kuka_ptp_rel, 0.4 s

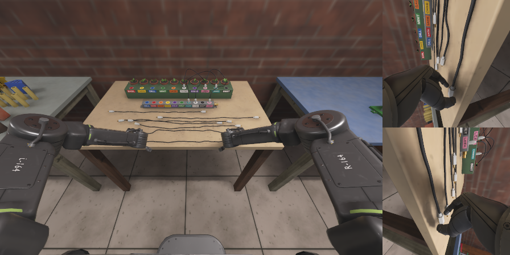R joints 84 27 -130 82 32 -74 72, 591 -278 817, 1 -71 -70, 100 1 0, 15, tips 12 21 105, 13 58 105, 5 37 62, -8 34 55, -18 33 50. L joints 85 36 -131 85 28 -70 71, 582 344 817, -1 71 -71, -100 -2 0, 15, tips 13 -20 104, 13 -58 105, 5 -37 62, -8 -33 55, -18 -33 50. Torso joints 738. Base. Camera 135 1 1407, 68 0 -73, 1 -100 0

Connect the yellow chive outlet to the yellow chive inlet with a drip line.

R: PTP_REL {A1 -0.52, A2 -0.24, A3 0.11, A4 -0.65, A5 -0.18, A6 0.22, A7 0.03}
L: PTP_REL {A1 -0.43, A2 -0.19, A3 0.14, A4 -0.59, A5 -0.12, A6 0.26, A7 -0.01}
L: GRIP(14.3)
